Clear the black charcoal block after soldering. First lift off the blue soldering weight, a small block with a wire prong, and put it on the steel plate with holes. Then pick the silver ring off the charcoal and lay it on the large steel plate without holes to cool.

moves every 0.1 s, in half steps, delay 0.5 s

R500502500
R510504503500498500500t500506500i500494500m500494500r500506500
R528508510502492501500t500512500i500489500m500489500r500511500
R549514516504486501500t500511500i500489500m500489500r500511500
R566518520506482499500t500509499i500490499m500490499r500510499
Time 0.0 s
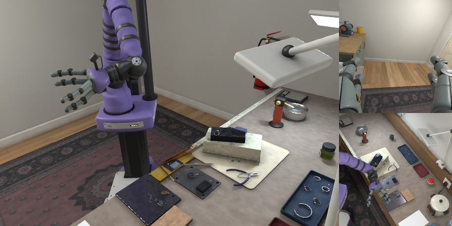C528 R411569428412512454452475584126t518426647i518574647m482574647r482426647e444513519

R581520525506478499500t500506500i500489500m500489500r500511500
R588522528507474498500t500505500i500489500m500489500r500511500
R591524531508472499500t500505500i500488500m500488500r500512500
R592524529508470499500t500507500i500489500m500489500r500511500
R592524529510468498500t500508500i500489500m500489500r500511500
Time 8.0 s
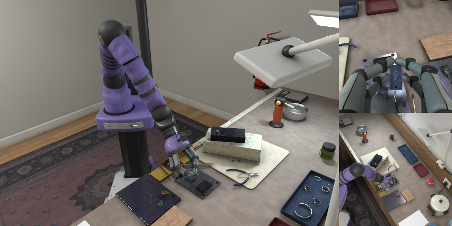C528 R510652421539570440416500445001t518491645i518508644m482518647r482482647e446539475

Rt500498501i500502501m500490497r500510497
Rt500496501i500506502m500494498r500506498
Rt500496501
Rt500501499i500499499m500489496r500512496
Rt500506497i500491496m500482493r500518493
Rt500507497i500490496r500519493
Ri500493497m500482493
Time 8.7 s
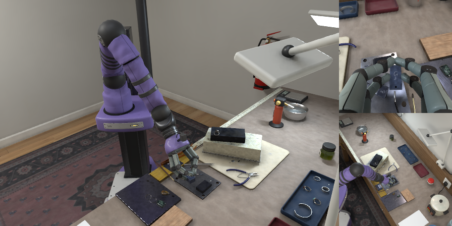C528 R509652421539570440416500445000t518493644i518506643m482517647r482483647e446539475

Rt500498501i500502501m500490497r500510497
Rt500496502i500506502m500494498r500506498
hold
Rt500501500i500499500m500488496r500511496
Rt500506497i500491496m500482493r500518493
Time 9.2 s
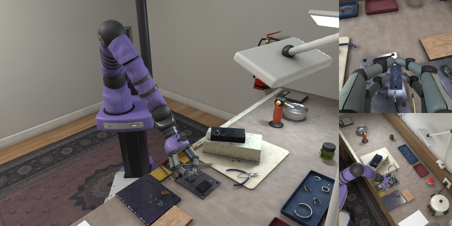C528 R509652421539570440416500445000t518493643i518505643m482518647r482483647e446539475

Rt500507496i500490495m500481492r500518492
Rt500505498i500493497
Rt500498501i500502501m500490496r500510496
Rt500496502i500506503m500494498r500506498
hold
Rt500501500i500499500m500489496r500511496
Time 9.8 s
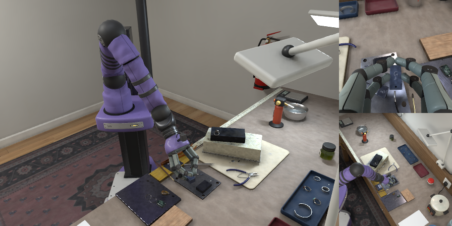C528 R509652421539570440416500445000t518493644i518506643m482517647r482483647e446539475

Rt500506497i500491496m500482493r500518493
Rt500507497i500490495r500519493
R501508498m500482493r500518493
R503518497t500499500i500501500m500488496r500512496
R504526495t500495502i500506502m500494498r500506498
R503528497t500496502
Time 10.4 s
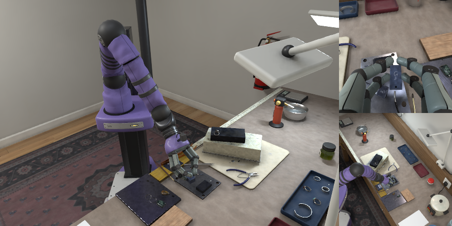C528 R509652421539570440416500445002t518491645i518509644m482518647r482482647e446539475

R501524498t500500501i500501500m500490496r500510496
R500518500t500506498i500492497m500483494r500516494
R499512502t500507497i500490496m500481493r500518493
Rt500505497r500518493
Rt500500499i500500501m500488496r500512496
